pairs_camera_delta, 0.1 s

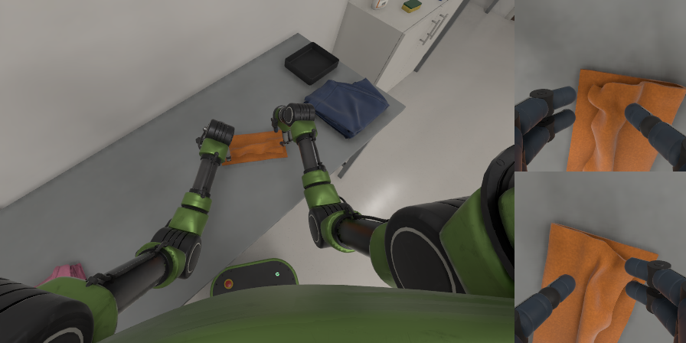R 93 -146 974, -1 38 92, 50 80 -33, 44, tips 0 -31 146, 12 30 147, -12 30 147. L -130 -80 945, -1 42 91, -24 -88 40, 43, tips 0 31 145, 12 -29 146, -12 -30 147. Base. Camera 883, 0 -44 -90

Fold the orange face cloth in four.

R: position x=+6 y=-9 z=-18 rotation rx=+1.4 ry=-0.9 rz=-0.7 grip=+1 thumb thumb_x=+0 thumb_y=+0 thumb_z=+0 index index_x=+0 index_y=+1 index_z=+0 middle middle_x=+0 middle_y=+1 middle_z=+0 | L: position x=-5 y=-10 z=-20 rotation rx=+2.4 ry=-0.5 rz=+0.2 grip=+2 thumb thumb_x=+0 thumb_y=+1 thumb_z=+0 index index_x=+0 index_y=-1 index_z=+0 middle middle_x=+0 middle_y=-1 middle_z=+0 | base forward=+0 left=+0 turn_left=+0.0
